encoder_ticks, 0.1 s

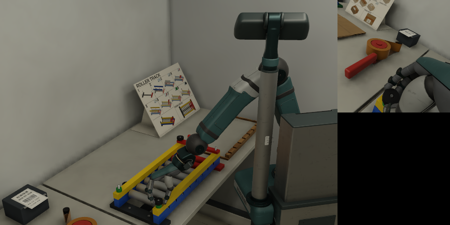R joints -94 12 126 -1 36, -6 517 103, -36 16 -92, 41 91 0, 22, tips 9 30 123, 27 64 126, 5 68 124. Torso joints 499. Base. Camera -1142 654 955, 90 -14 -41, -17 -99 -2
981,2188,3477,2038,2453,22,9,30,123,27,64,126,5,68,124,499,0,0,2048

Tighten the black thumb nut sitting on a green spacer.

986,2187,3479,2036,2458,27,9,26,123,27,68,126,5,72,124,499,0,0,2048
